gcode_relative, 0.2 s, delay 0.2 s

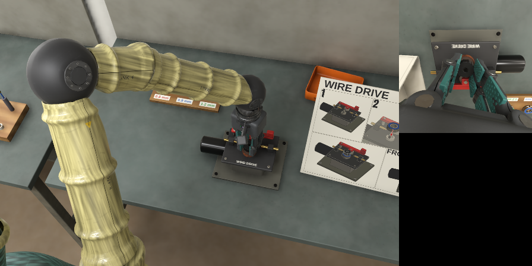R 503 -543 969, 0 -1 -100, 62 78 -1, 27. Base. Camera -187 -439 2084, 56 2 -83, -10 -99 -10

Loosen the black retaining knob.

G91 G1 X0.0 Y0.0 Z0.0 A0.4 B0.1 C23.4 S0.7
